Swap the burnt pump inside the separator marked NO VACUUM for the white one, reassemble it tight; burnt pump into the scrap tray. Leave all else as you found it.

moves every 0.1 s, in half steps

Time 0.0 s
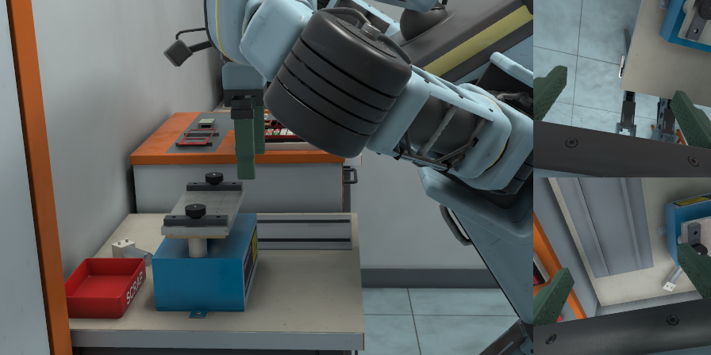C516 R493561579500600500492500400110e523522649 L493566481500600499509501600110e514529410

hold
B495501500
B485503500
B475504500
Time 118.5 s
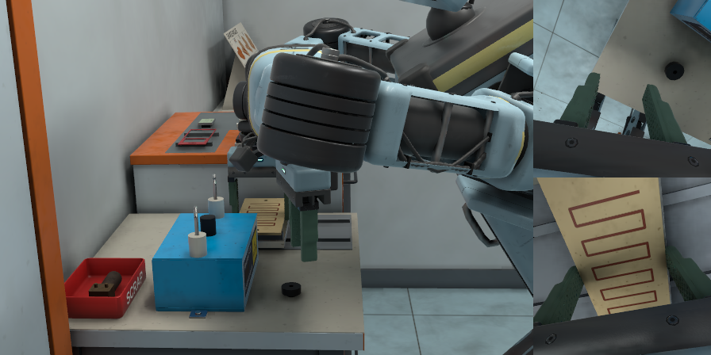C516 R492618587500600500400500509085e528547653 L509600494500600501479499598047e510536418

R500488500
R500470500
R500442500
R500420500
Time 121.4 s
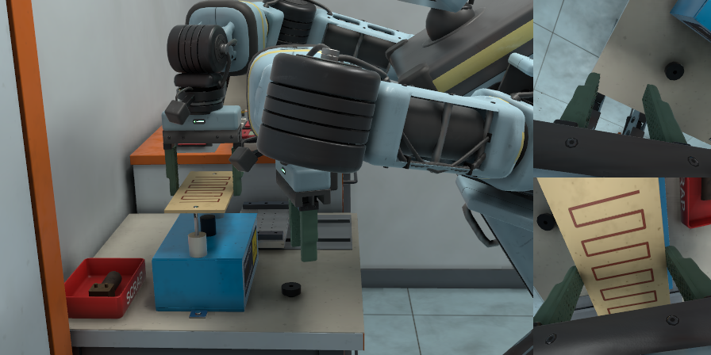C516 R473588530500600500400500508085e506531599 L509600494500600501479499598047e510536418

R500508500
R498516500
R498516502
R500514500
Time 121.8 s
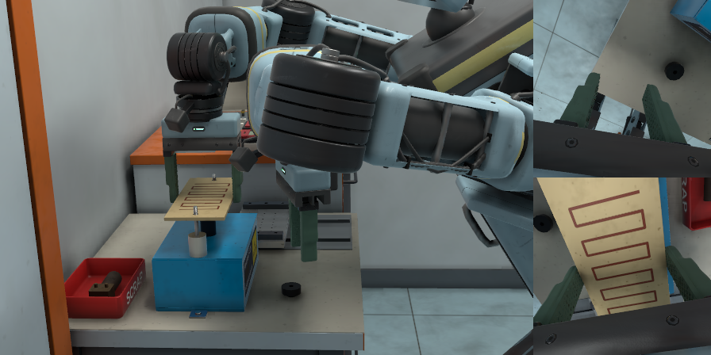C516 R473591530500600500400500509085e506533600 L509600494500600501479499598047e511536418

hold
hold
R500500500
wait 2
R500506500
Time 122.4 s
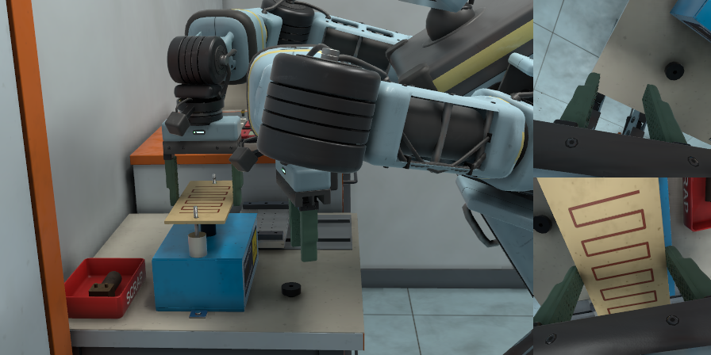C516 R473592530500600500400500509085e505533600 L509600494500600501479499598047e510536418

R500514500
R502520500
R502522500
R500518502
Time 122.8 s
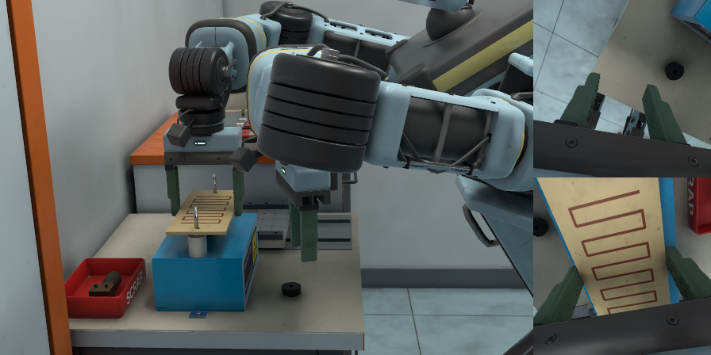C516 R473596530500600500400500509085e505535600 L509600494500600501479499598047e510536418

R500510502
R500504500
R500502500500500500521
hold
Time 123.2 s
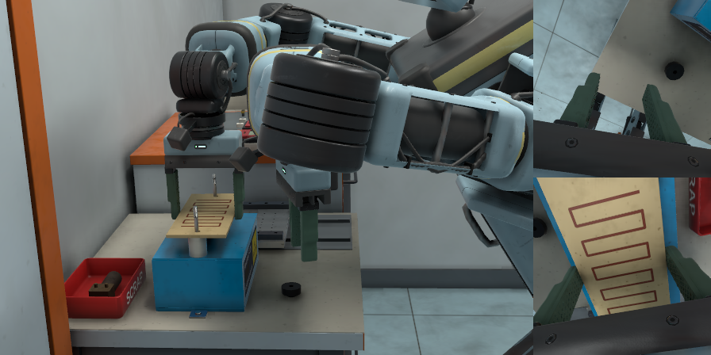C516 R473597530500600500400500509086e505536600 L509600494500600501479499598047e510536418

hold
hold
hold
hold
R500488500
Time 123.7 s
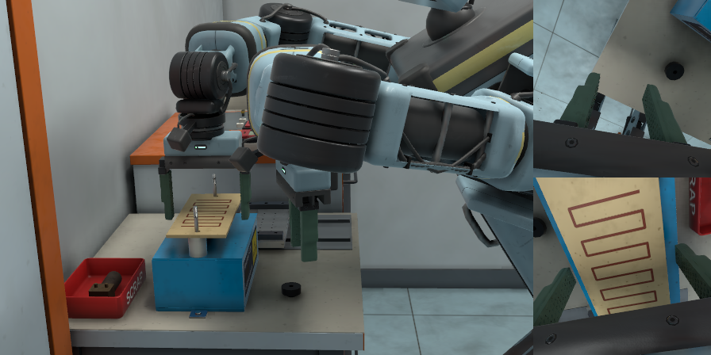C516 R473597530500600500400500509106e505536600 L509600494500600501479499598047e510536418

R500472500e506478497
R502448504
R505432514
R514438541
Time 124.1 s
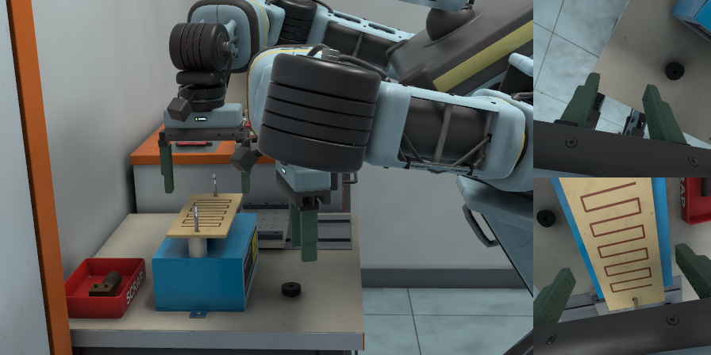C516 R474585532500600500400500508106e506530601 L509600494500600501479499598047e510536418

R522458568500500500504
R528480588
R533494596
R533500596
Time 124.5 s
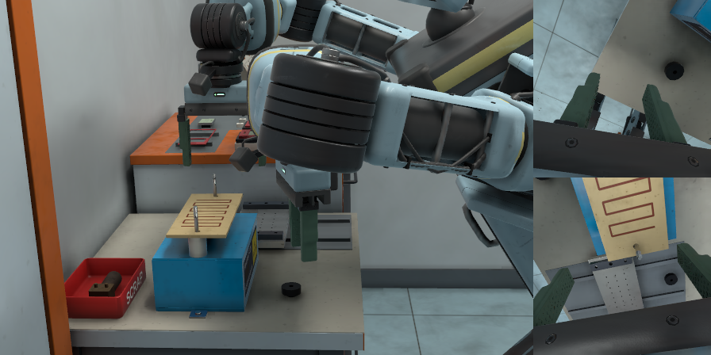C516 R480581551500600500400500508110e512527619 L509600494500600501479499598047e511536418

R533500596e542498591
R533500596
R533502596
R532510594
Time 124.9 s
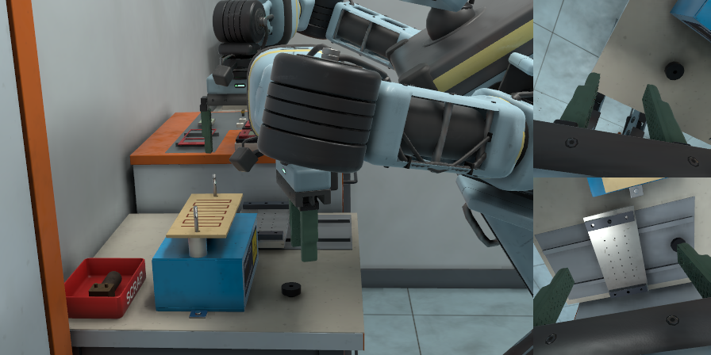C516 R487582572499600500400499508110e522529639 L509600494500600501479499598047e511536418

R530522590
R524548572e543528558
R519572551e530532542
R510582525
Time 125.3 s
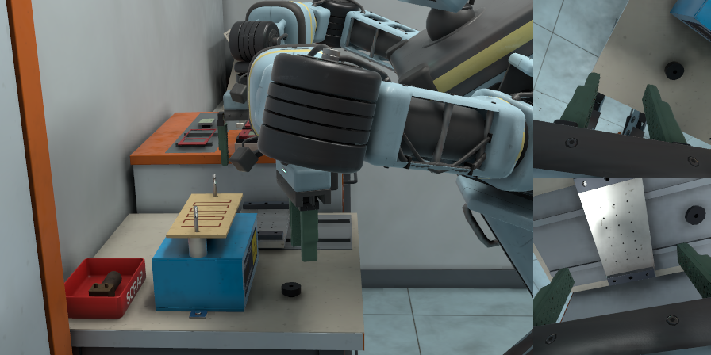C516 R492594586500600500400500509110e531535652 L509600494500600501479499598047e511536418

R503580510
R500560502
R500536500
R500516498
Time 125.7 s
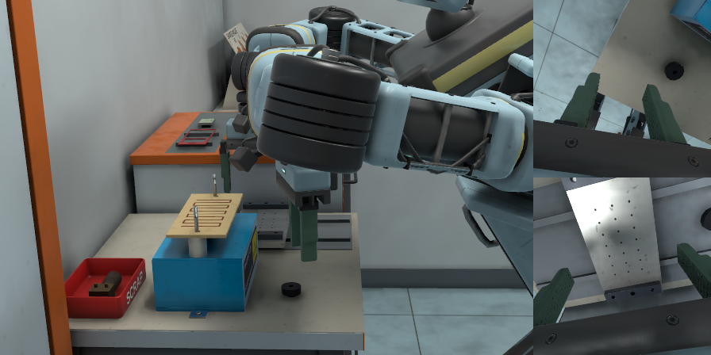C516 R492605587500600500400500509110e530541654 L509600494500600501479499598047e511536418

hold
R500500500
hold
R500502500
R500510500
R500524500
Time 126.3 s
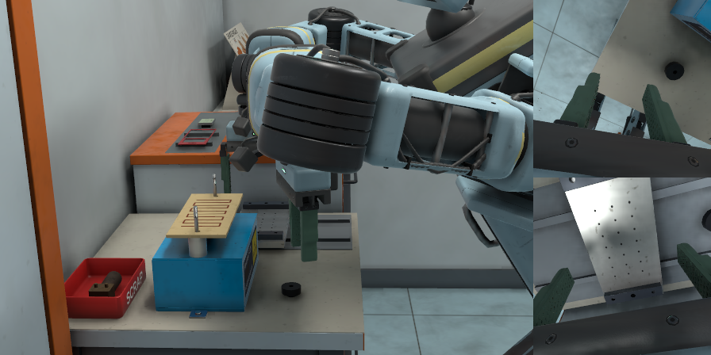C516 R492606587500600501400500509110e530542654 L509600494500600501479499598047e511536418

R500546498498500498500
R500562498e492526499
R500560500e492522497
R502550500e494518497
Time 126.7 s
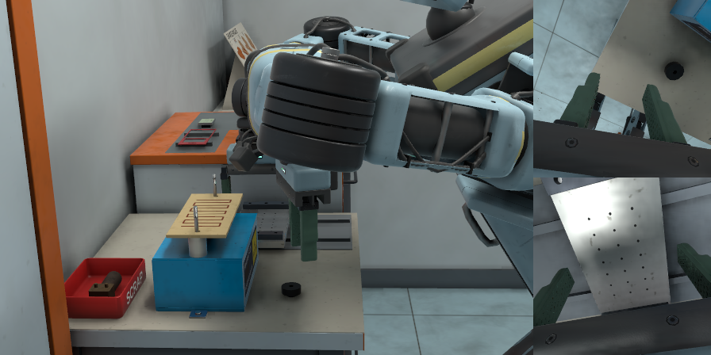C516 R492618587501600500400501509110e528547653 L509600494500600501479499598047e510536418

R502532498
R500514498
R500506500
R500502502
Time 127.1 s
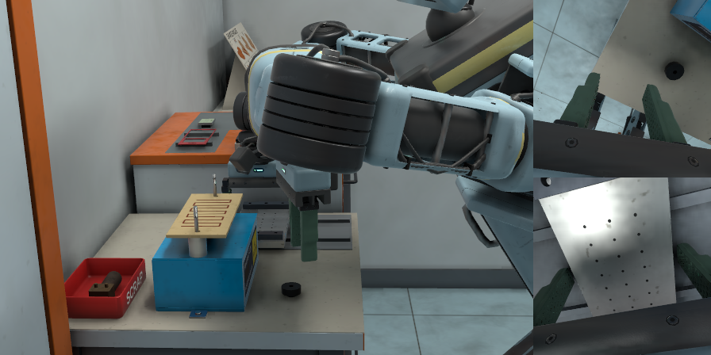C516 R492623587500600500400500509110e528549653 L509600494500600501479499598047e511536418

hold
R500500500500502500460
R500500500500502500460
R500500500500500500460
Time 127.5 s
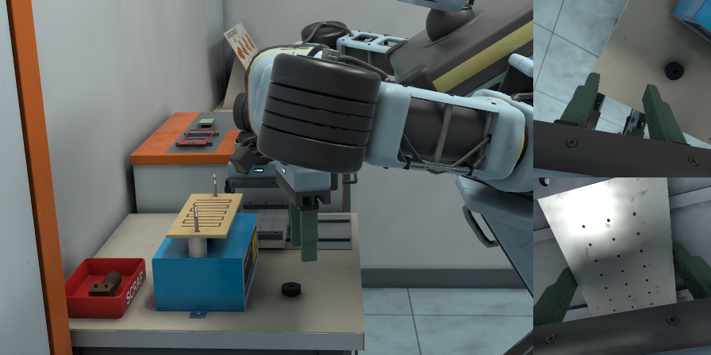C516 R492623587500600500400500510096e528549653 L509600494500600501479499598047e511536418

R500500500500500500460
R500500500500500500490
R500500500500500500490
R500500500500500500490
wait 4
R500486500
R500468500
R498436500
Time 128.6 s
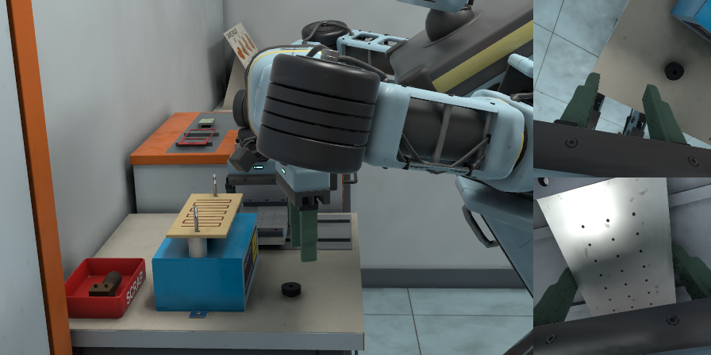C516 R492620587501600500400501510096e528548653 L509600494500600501479499598047e510536418

R498408498
R500396498e512450499
R500396498e512450497
R498396496e509452493
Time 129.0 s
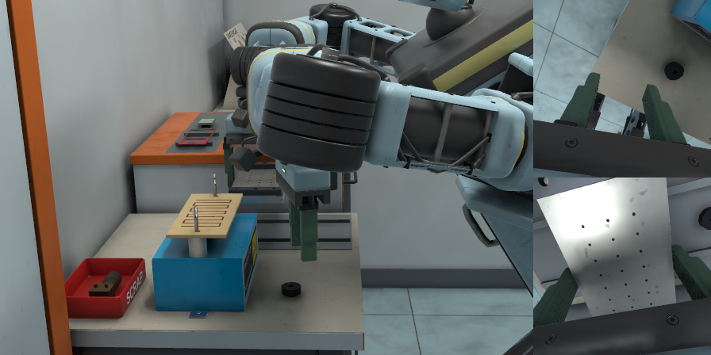C516 R492600587500600500400500509096e531539654 L509600494500600501479499598047e511536418

R495400490
R487414471
R481434449502500500500
R473462426
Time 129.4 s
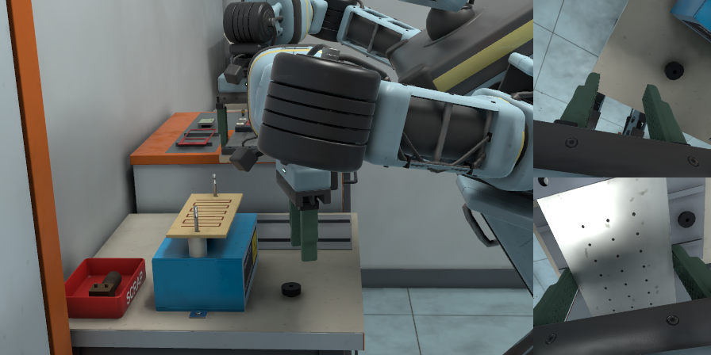C516 R490582581501600500400501509096e528530648 L509600494500600500479499598047e510536418

R470486410500500502500e447478424
R467498404e449484420
R467496404e452488416
R467496404e456492412
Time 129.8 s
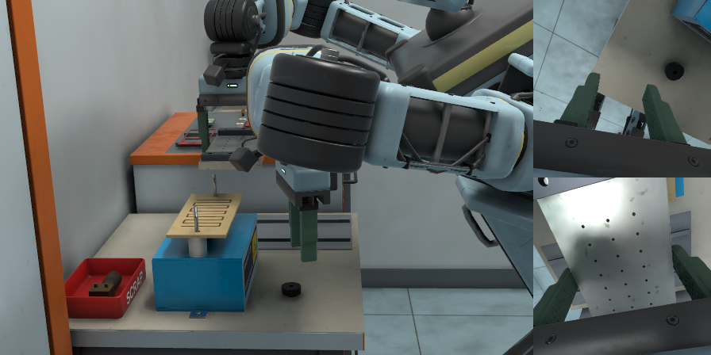C516 R483580560500600500400500509096e517527630 L509600494500600500479499598047e510536418

R467496404e462494409
R468498406e468498410
R470498408e472502408
R473504416e479506416
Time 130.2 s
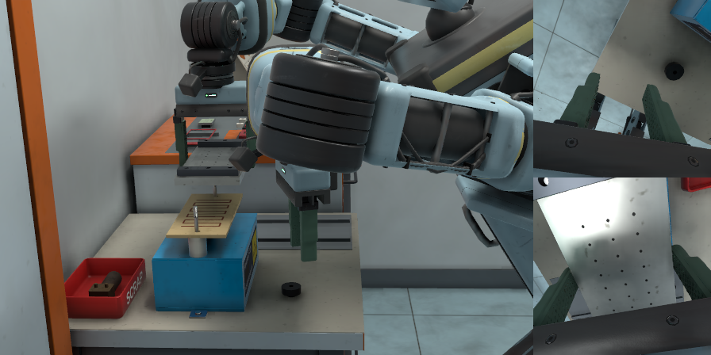C516 R477580540501600500400501509096e509527610 L509600494500600500479499598047e510536418

R476512430e483510425
R485516461e490510457
R495516488
R498516502
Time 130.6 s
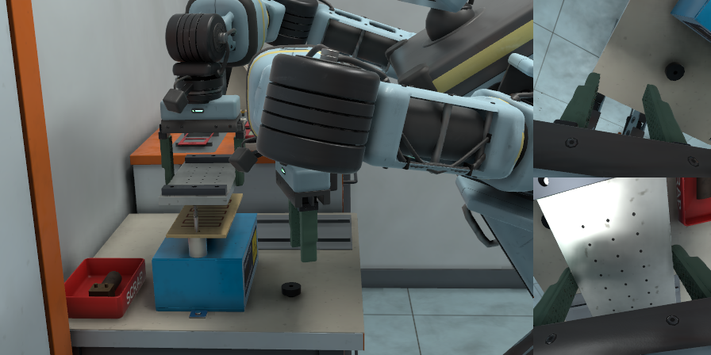C516 R473584529501600500400501509096e507529599 L509600494500600501479499598047e510536418

R500512502
R500504500
hold
hold
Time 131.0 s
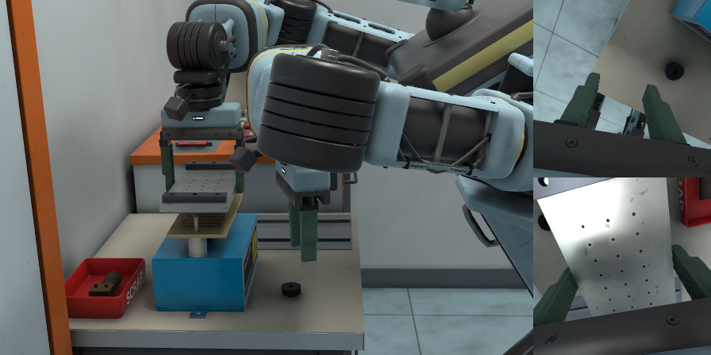C516 R473587530500600500400500509096e506530600 L509600494500600501479499598047e510536418

hold
R500504500
R502512500
R502516500500498500500
R500512500
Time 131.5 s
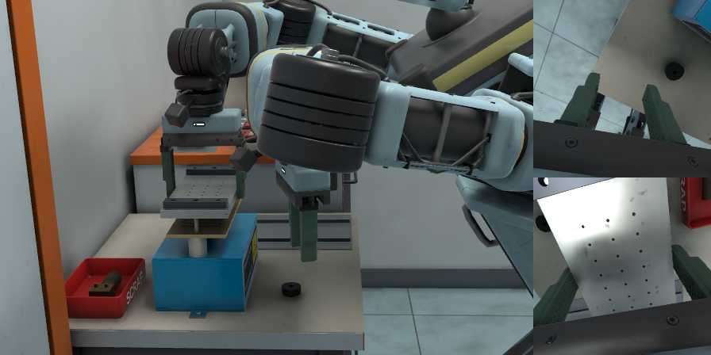C516 R473589530500600500400500509096e506531600 L509600494500600501479499598047e510536418

hold
R502498500
hold
hold
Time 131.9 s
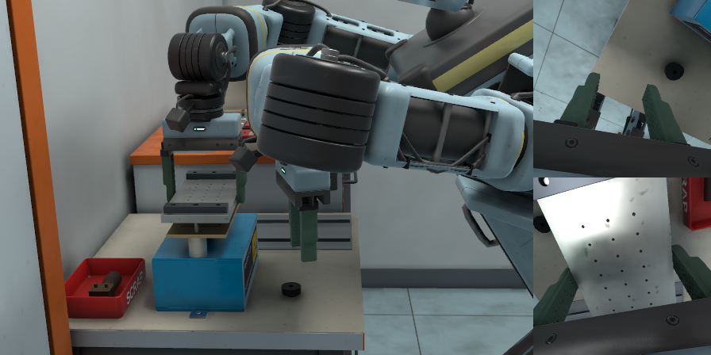C516 R473591530500600500400500509096e506532600 L509600494500600501479499598047e510536418

hold
hold
hold
R502494500
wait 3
R502502500
R502508500500500500500
R500514500
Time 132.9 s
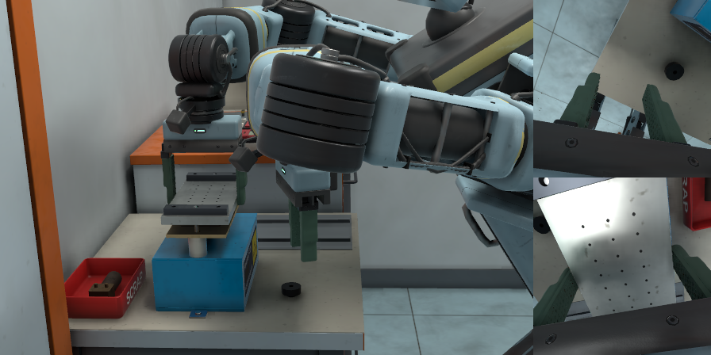C516 R473592530500600500400500509096e506533600 L509600494500600501479499598047e510536418

R500516500
R500512500
R500506500
hold
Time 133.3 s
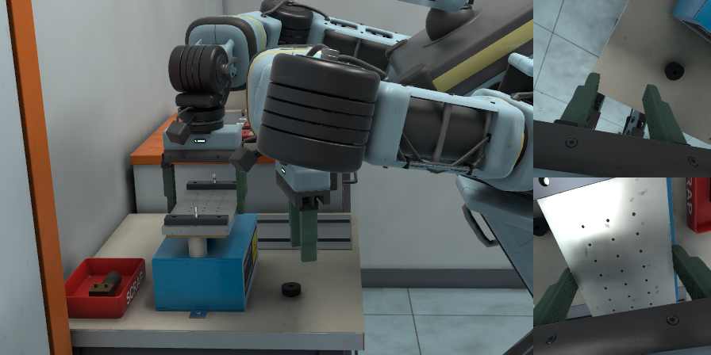C516 R473595530500600500400500509096e505534600 L509600494500600501479499598047e510536418

R500500500500502500514
hold
hold
hold
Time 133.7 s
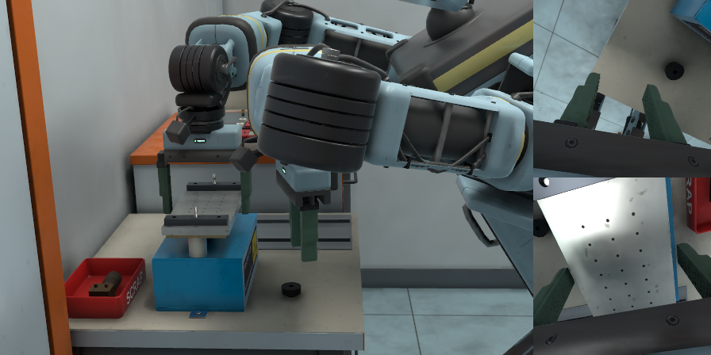C516 R473595530500600500400500510110e505534600 L509600494500600501479499598047e510536418

hold
hold
R502488500 L497500510
R500474502 L496500524
R499452508 L492500547e471488553
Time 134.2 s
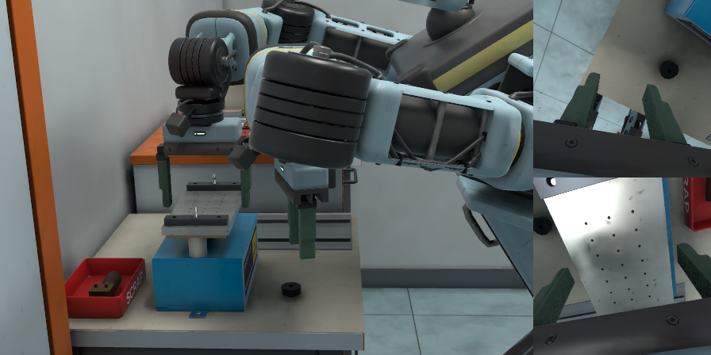C516 R473591530500600500400500510110e505533600 L509600498500600501479499598047e509536420

R498440518500494500500 L488504567e462484570
R492448541500464500500 L485522578
R488468565502434500460 L484542574
R483486586502416500460 L489558555500500500500
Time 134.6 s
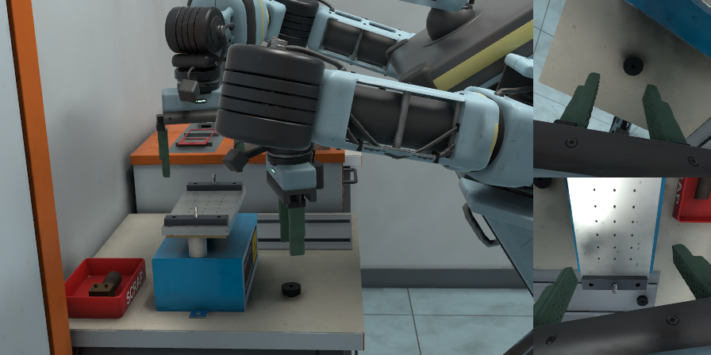C516 R471581541500600500403500476094e507530607 L505607513500600500479500598047e500536437

R480496596500412500460e515510575 L495564531
R483500598500410498460 L497552512
R483500598502408500474 L498532502
R481500600502408500500 L500514500
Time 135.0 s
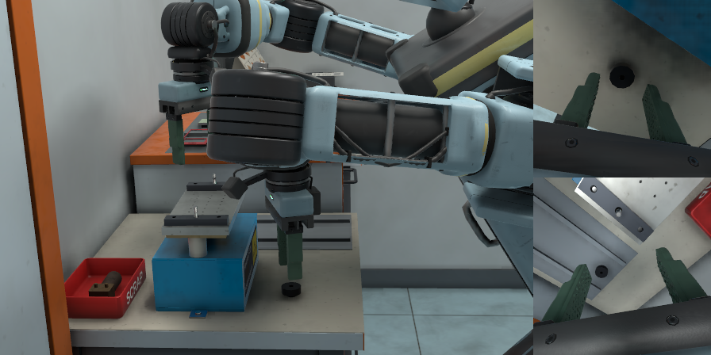C516 R467581562500600500440500420070e511533623 L505617516500600500479500598047e496542442

R481500600502408500500
R482506596502408500500
R484516590502410500500
R486538573502426500500e520522540
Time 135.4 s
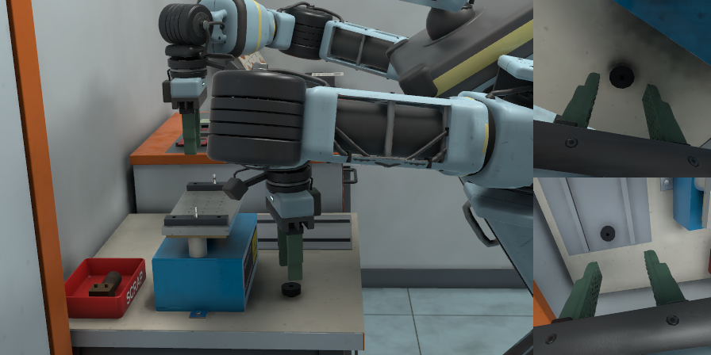C516 R463584583500600500503500400046e516539637 L505616516500600500480500598047e496542442

R489560557502448500500
R493580535500472500500
R497592516500490500500
R500594504
